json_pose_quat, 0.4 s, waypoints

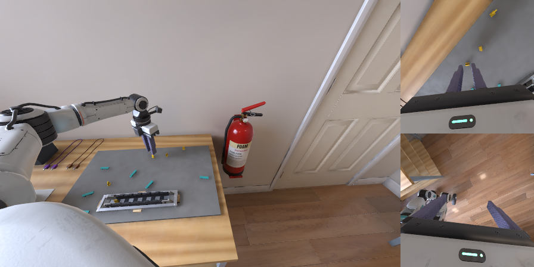R 341 -377 294, 0 0 -100, 0 -100 0, 128. L 460 528 61, 0 0 -100, -5 -100 0, 26. Base. Head 31 37. Camera 144 45 561, 68 42 -60, 52 -85 0
{"right": {"position": [0.341, -0.377, 0.294], "rotation": [0.000, -1.000, 0.001, 0.000], "gripper": 0.128}, "left": {"position": [0.460, 0.528, 0.061], "rotation": [0.001, -1.000, 0.027, 0.000], "gripper": 0.026}, "base": [0.000, 0.000, 0.000], "head": [0.548, 0.648]}

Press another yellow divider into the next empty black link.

{"left": {"position": [0.459, 0.528, 0.031], "rotation": [0.001, -1.000, 0.031, 0.000]}}
